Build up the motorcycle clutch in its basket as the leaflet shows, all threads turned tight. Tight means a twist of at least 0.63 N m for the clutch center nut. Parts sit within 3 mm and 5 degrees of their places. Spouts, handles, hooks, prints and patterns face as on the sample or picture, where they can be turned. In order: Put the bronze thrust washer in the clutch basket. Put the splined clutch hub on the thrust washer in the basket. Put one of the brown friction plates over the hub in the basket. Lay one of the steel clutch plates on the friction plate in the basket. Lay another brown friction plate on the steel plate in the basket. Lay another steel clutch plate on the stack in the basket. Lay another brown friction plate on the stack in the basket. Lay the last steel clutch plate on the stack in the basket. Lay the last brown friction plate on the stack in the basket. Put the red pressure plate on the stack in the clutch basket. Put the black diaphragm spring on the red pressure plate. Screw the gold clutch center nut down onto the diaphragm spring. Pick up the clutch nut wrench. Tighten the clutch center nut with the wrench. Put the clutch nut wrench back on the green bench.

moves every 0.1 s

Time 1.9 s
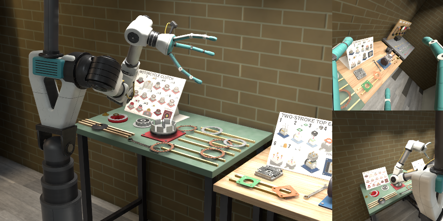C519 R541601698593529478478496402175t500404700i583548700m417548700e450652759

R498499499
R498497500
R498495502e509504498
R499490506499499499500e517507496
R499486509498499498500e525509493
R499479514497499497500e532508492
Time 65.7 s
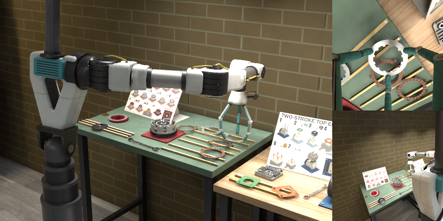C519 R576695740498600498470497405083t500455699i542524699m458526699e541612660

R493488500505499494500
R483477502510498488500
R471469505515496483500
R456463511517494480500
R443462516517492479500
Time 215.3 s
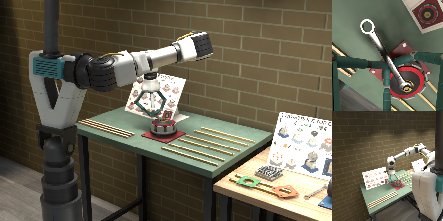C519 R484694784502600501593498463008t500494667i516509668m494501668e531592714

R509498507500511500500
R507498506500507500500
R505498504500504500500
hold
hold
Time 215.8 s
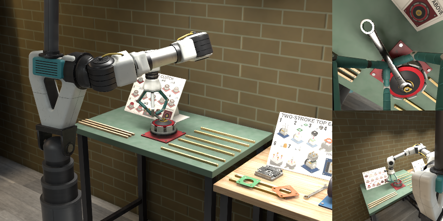C519 R486694785502600501589498454008t500494667i516509668m494501668e531593714

hold
R505498504500503500500
R507498505500507500500
R509498506500511500500
R511498506500513500500
R511498506500512500500
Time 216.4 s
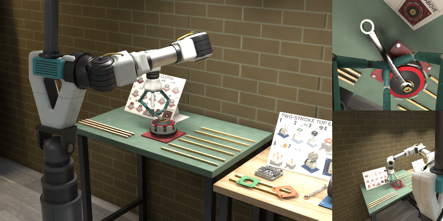C519 R487694786502600500584499446008t500494667i516509668m494501668e531593714

R510498505500511500500
R508499504
hold
hold
hold
R502498501500499500500
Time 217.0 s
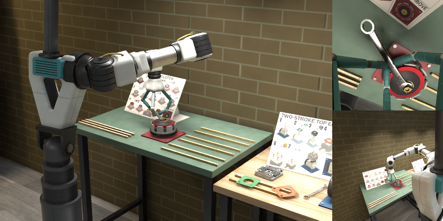C519 R489694787502600500579499438008t500494667i516509668m494501668e531593714

R500498500500498500500
R497498499500497500500
R496498498500497500500
R496498498
hold
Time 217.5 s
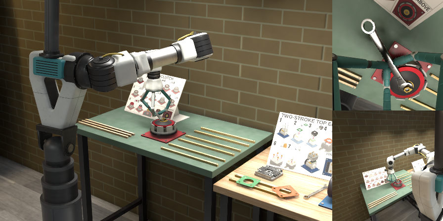C519 R488694787502600501581498441008t500495667i516509668m494502668e531593715

hold
hold
hold
hold
R498498499
hold
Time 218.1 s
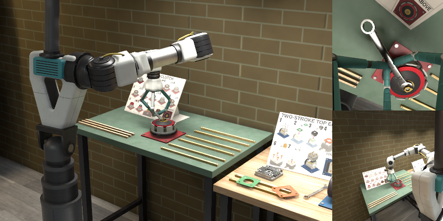C519 R488694787502600500581498441008t500495667i517510668m494502668e531593715

hold
R497498501
R495498503
R494498505
R493499506
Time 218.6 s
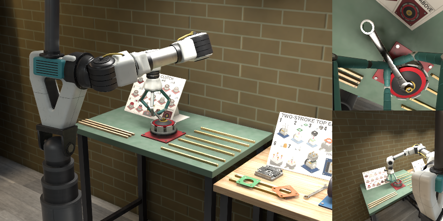C519 R487693787502600500581499441008t500495667i517510668m494502668e531593716

R493499507500500500500
R492499508
R492498509
R492498507
R494498504500499500500
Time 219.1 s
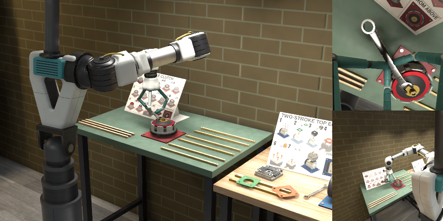C519 R484693791502600500581499441008t500495667i517510668m494502668e529593720

R494499500500496500500
R492499496500490500500
R487499491500483500500e501499498
R482498484500474500500e502499496
R479498477500466500500e504498492
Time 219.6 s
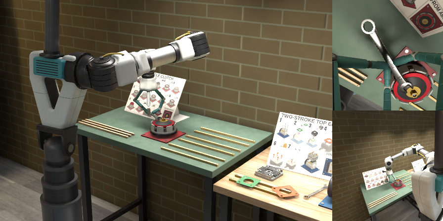C519 R480694789502600500590499456008t500495667i517510668m494502668e529593720

R479498471500460500500e506498488
R481498467500457500500
R485498465500457500500
R488499465500459500500
R493499470500465500500
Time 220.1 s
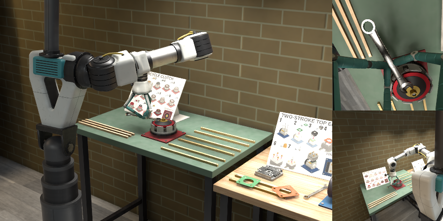C519 R473694776501600502599499515008t500495667i517510668m494502668e531592714

R495498476499472500500
R498498484499482500500
R498498491499489500500
hold
R499499498
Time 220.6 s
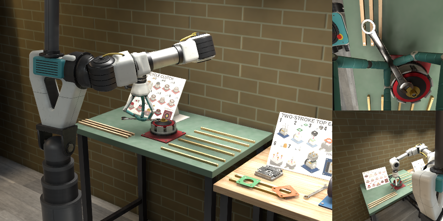C519 R473693769501600502591499542008t500495667i517510668m494502668e533593710

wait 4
R499498500
hold
hold
R502499501502500499500
R504499501503500498500
R507499501504500498500
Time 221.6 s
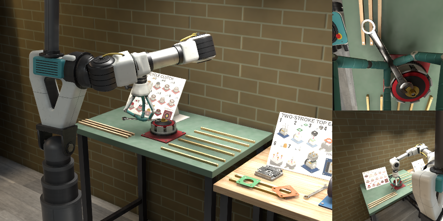C519 R474694769501600503591498542008t500495667i517510668m494502668e534593709

R508498501
R509498502
R509499502e503499492
R509499502
R508499501
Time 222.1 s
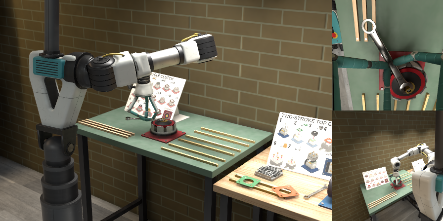C519 R478694770502600505591496542008t500495667i517510668m494502668e535593706

hold
R502498500
hold
hold
R500499503501503500500
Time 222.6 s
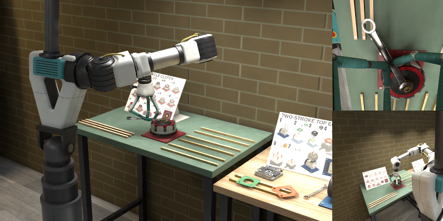C519 R479694770502600505591496542008t500495667i517509668m494502668e535593706

R500499507501507500500
R501499511500512500500
R501498515500515500500i494497497
R502498518500515500500
R502498518501513500500
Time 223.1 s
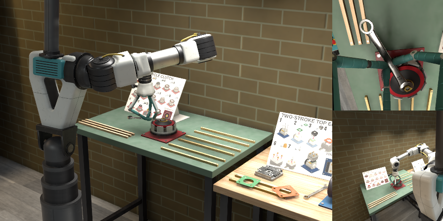C519 R479694773503600504596496527008t500494667i516508668m494501668e534593708

R502498513501509500500
hold
hold
hold
R501498508500503500500
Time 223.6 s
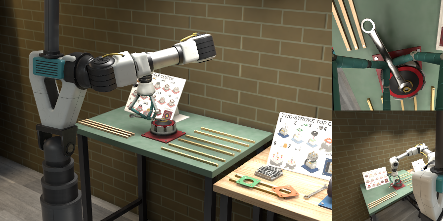C519 R480694775503600505598496520008t500494667i516509668m494501668e534593709

R502498510500507500500
R503498512500511500500
R504498515500513500500
R505498517500513499500
R506497518500512499500
